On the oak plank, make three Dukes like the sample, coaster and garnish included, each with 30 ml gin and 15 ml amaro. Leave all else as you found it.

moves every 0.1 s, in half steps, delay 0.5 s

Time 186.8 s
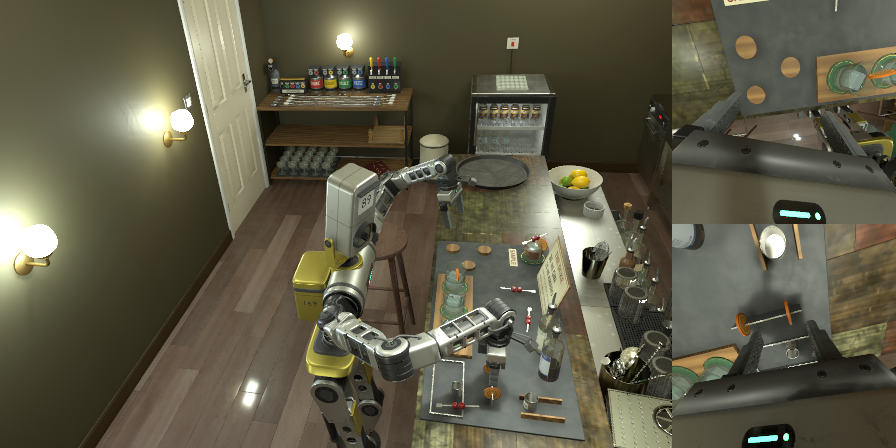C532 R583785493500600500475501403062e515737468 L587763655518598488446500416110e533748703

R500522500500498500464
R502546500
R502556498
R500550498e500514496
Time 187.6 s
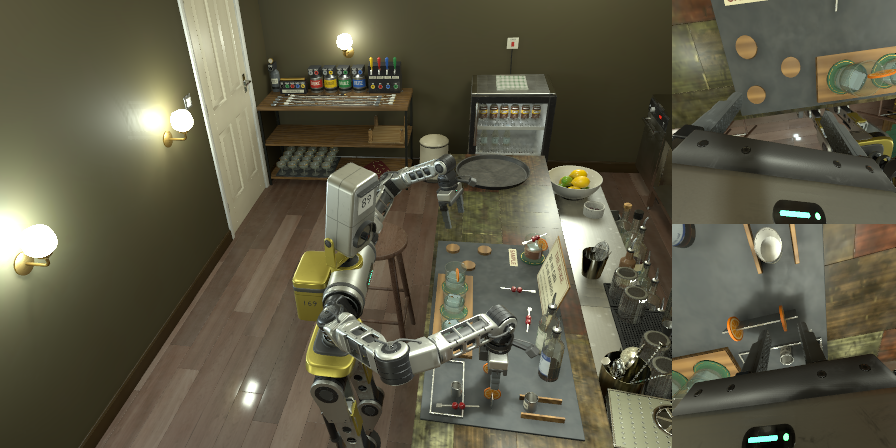C532 R583789491500600500479500402026e515739467 L587763655518598488446500416110e533748703

hold
hold
R500500500500500500488
hold
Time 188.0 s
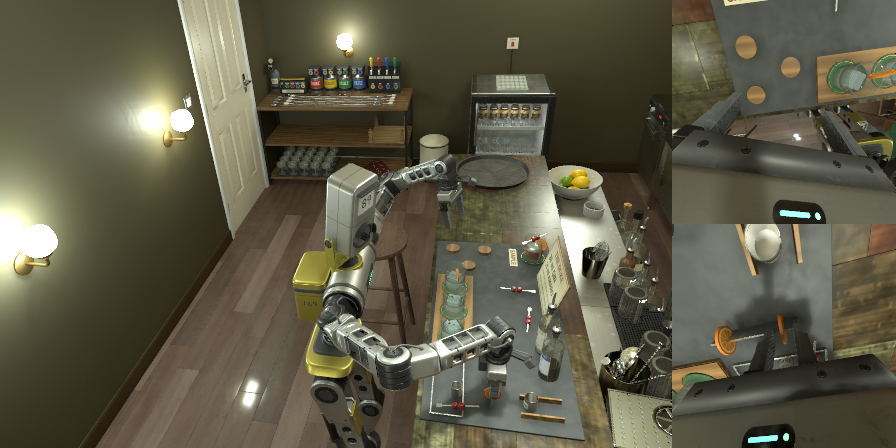C532 R583798491500600500478500402026e515742466 L587763655518598488446500416110e533749703

hold
hold
hold
hold
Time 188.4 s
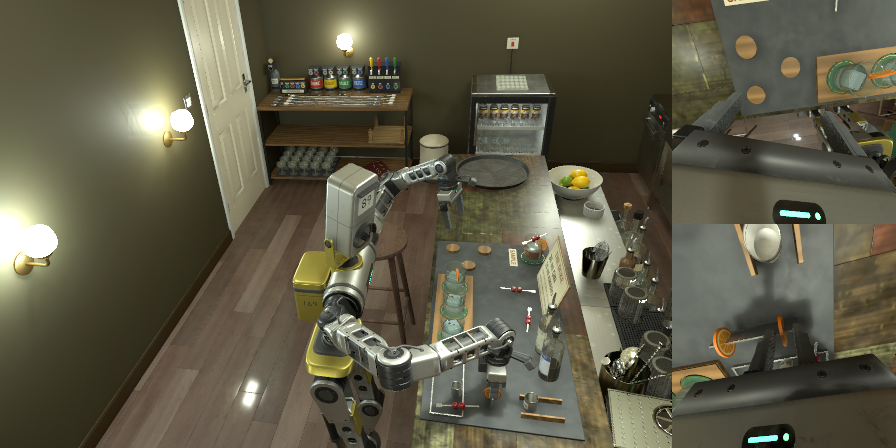C532 R583799491500600500478500402026e515742466 L587763655518598488446500416110e533749703

R500500500500500500496
hold
R500500500500500500497
hold
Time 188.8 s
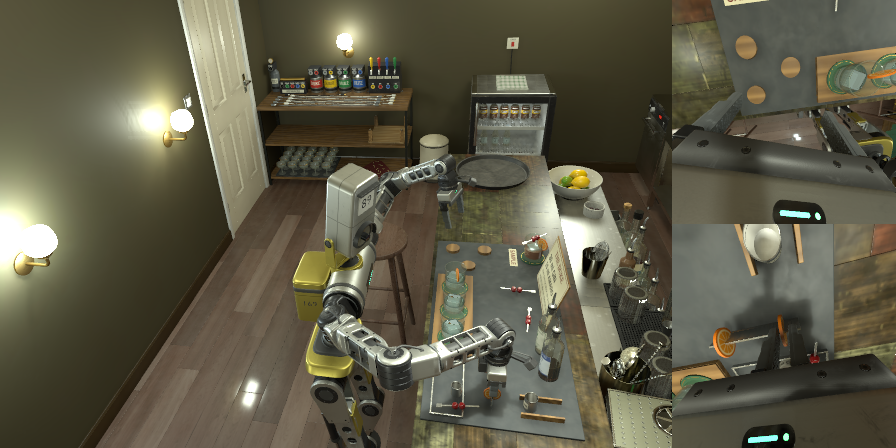C532 R583799491500600500478500402014e515742466 L587763655518598488446500416110e533749703

R500500500500500500497
hold
hold
R500500500500500500505
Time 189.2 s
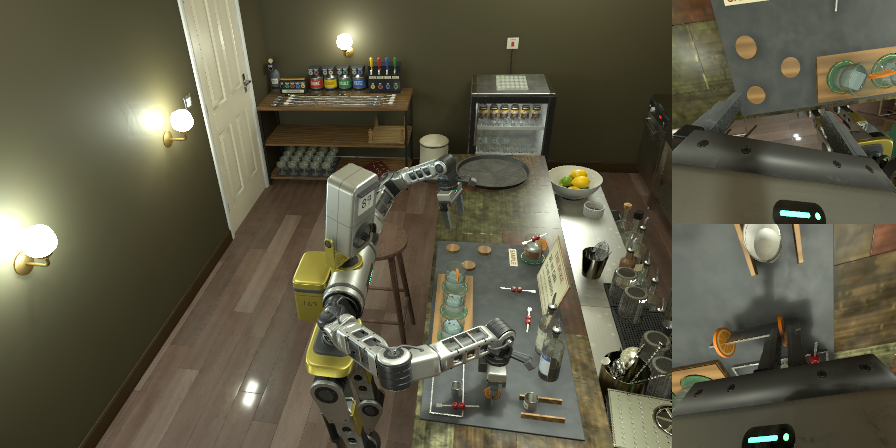C532 R583799491500600500478500402010e515742466 L587763655518598488446500416110e533749703

hold
hold
hold
hold
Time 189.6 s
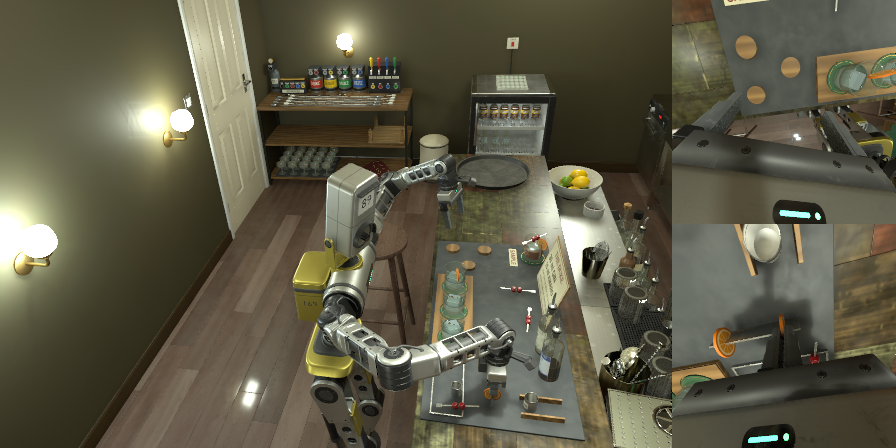C532 R583799491500600500478500402003e515742466 L587763655518598488446500416110e533749703

R500476500
R500448502
R498426514500506500500
R495420528500512502500e504462517
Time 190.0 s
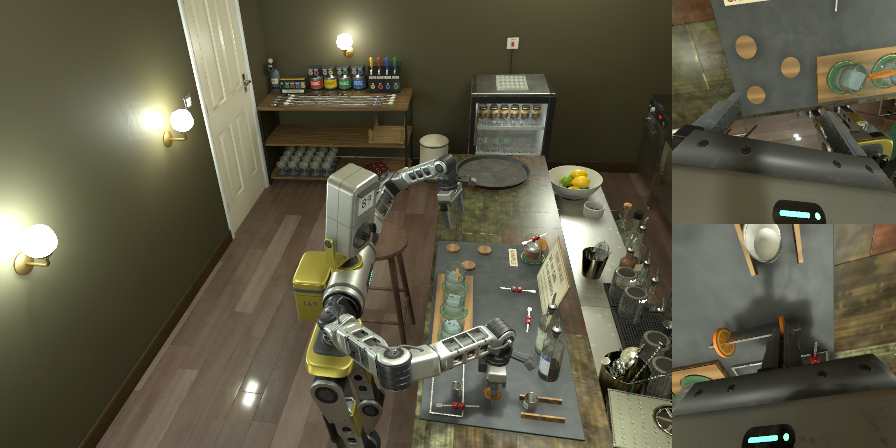C532 R583799491500600500478500402004e515742466 L587763655518598488446500416110e533749703

R490440549500522502500e506464519
R486466567500530500500e508472517
R483480577500534500500e510478517
R483482578502536500500e512476520
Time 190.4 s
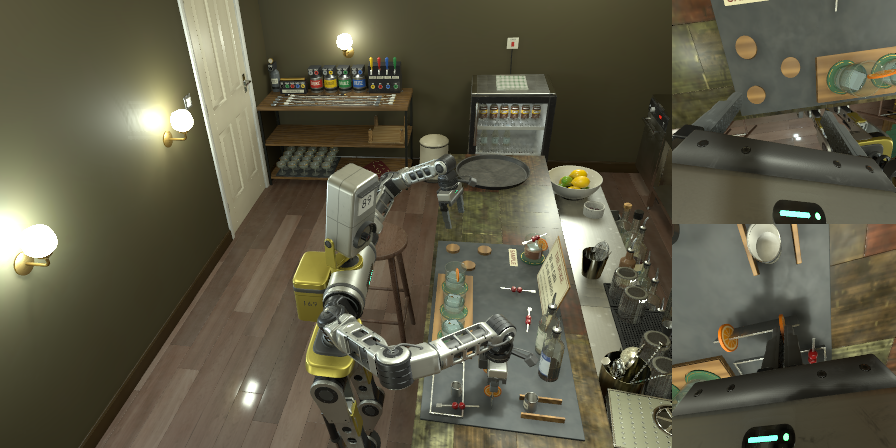C532 R583793491500600500478500402004e515741466 L587763655518598488446500416110e533749703

R481484576502536500500e513476524
R483484577500536500500e513474526
R483484578500536500500e517474530
R483484578502536500500e516472532
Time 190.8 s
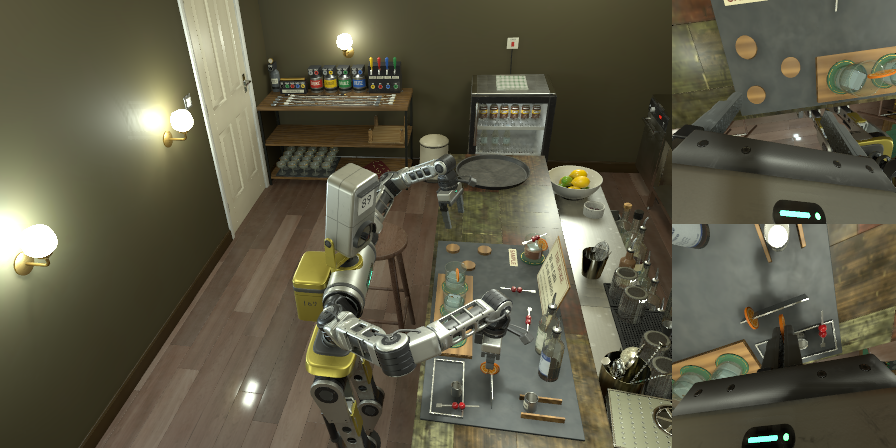C532 R581781501500600499464499407004e516734470 L587763655518598488446500416110e533748703

R483484577502536500500
R483484575500536500500
R484486569500532500500
R487486559500526500500
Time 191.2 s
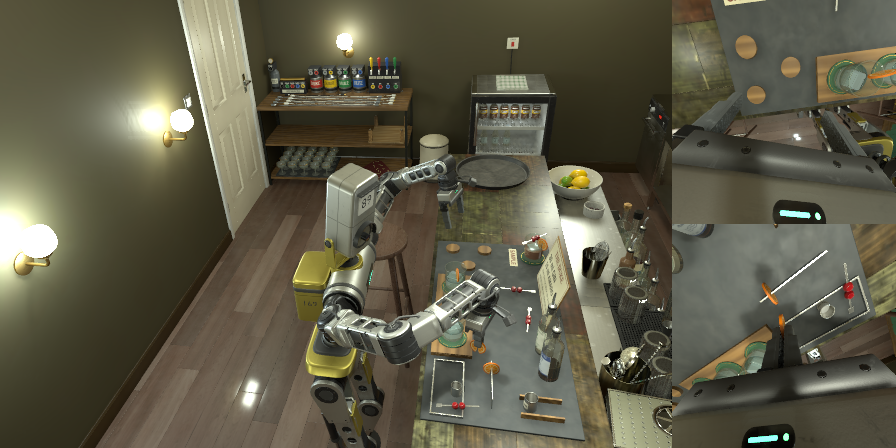C532 R577777517500600500441500419004e519728475 L587763655518598488446500416110e533749703

R491490539502518500500
R495496524502512500500
R499498510
R500498504500502500500
